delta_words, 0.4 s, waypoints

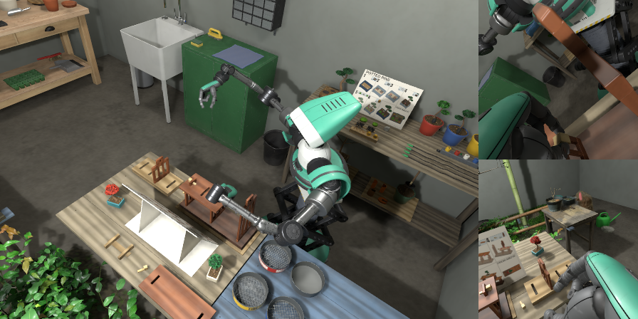R -87 911 1325, 5 74 -67, -100 -1 -8, 14, tips 15 26 124, 15 68 126, 6 43 74, -10 40 66, -21 39 59. L 41 1109 859, -10 99 13, -60 5 -80, 0, tips 15 -37 124, 16 -59 125, 6 -44 67, -9 -40 59, -20 -38 55. Base. Camera 2112, 6 69 72, 100 -9 0

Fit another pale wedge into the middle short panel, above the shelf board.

R right 0 open 1t500499501i500500500m500500500r500500500l500500500 L left 3 down 5 away 2 tipaway 0 close 1t503477490i504523490m500500500r500500499l501500500 B500500500
